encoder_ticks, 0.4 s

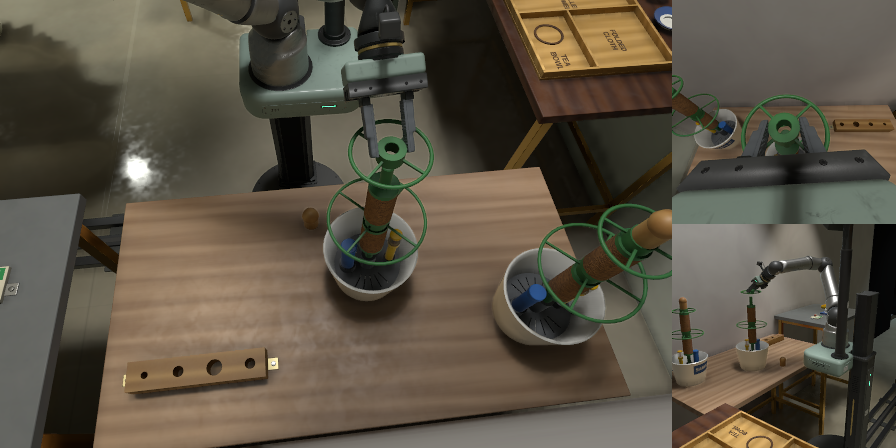R joints 50 49 112 120 84 -72 82, 530 172 497, 79 7 -61, 9 -100 0, 42. Torso joints 594. Camera 891 48 980, -45 6 -89, 10 99 1
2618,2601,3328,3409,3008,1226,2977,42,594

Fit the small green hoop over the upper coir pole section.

2612,2606,3297,3435,2978,1241,3009,32,594
